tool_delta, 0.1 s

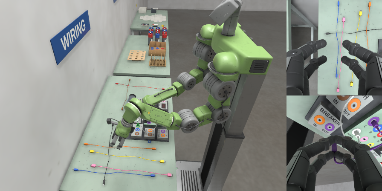R 110 987 1036, 34 90 28, -64 0 77, 0, tips 18 -4 145, 18 5 147, -18 7 147, -18 -8 147. L -140 803 694, -41 91 3, 8 0 100, 29, tips 18 23 147, 18 -23 147, -18 -23 147, -18 23 147. Base. Camera 1925, 0 59 81, 100 0 0

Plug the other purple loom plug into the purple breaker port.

Rt500536470i500449449m500449450r500551450 L500500500t500500500i500500500m500500500r500500500 B493499500
